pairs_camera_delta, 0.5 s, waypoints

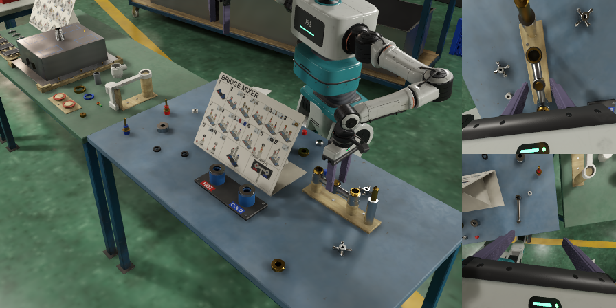R -48 -533 2064, 1 80 61, -42 -55 72, 128. L 347 95 1653, 0 79 61, -74 41 -53, 58. Base. Camera 1168, 0 -79 -61

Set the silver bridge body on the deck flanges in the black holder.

R: position x=+0 y=+0 z=+0 | L: position x=+0 y=+11 z=+7 rotation rx=+0.0 ry=-0.4 rz=-0.3 grip=-32 | base forward=+0 left=+0 turn_left=+0.0
